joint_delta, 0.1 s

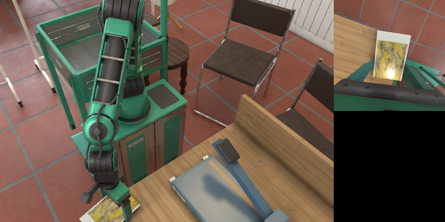R joints 16 19 -27 120 -12 42 45, 642 -348 22, 0 0 -100, -98 -19 0, 109. Camera 1083 -463 953, -54 40 -74, 59 81 0

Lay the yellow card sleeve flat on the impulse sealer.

R495478499485506537502494
